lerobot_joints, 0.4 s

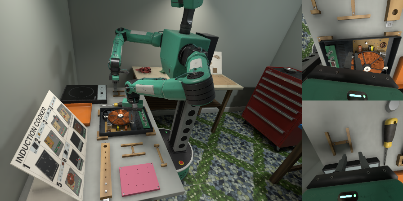R joints 89 32 -114 111 80 -68 -99, 494 -115 76, 0 0 -100, 0 100 0, 38. L joints 93 66 -119 127 75 -69 140, 423 309 95, 0 0 -100, 97 -24 -1, 8. Torso joints 683. Base. Camera 561 1035 661, -27 -82 -50, -96 24 12
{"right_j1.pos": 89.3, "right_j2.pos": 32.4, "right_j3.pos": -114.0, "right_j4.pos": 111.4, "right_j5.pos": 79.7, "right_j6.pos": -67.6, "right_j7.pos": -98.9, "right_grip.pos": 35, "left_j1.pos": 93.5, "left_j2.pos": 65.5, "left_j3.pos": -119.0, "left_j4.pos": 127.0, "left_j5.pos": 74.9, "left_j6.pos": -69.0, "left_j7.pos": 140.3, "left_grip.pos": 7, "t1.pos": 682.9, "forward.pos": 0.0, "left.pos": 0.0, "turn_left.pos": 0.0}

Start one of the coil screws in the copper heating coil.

{"right_j1.pos": 89.3, "right_j2.pos": 32.4, "right_j3.pos": -114.0, "right_j4.pos": 111.4, "right_j5.pos": 79.7, "right_j6.pos": -67.6, "right_j7.pos": -98.9, "right_grip.pos": 35, "left_j1.pos": 91.6, "left_j2.pos": 62.3, "left_j3.pos": -120.2, "left_j4.pos": 128.3, "left_j5.pos": 71.7, "left_j6.pos": -67.4, "left_j7.pos": 151.5, "left_grip.pos": 0, "t1.pos": 682.4, "forward.pos": 0.1, "left.pos": -0.1, "turn_left.pos": 0.0}
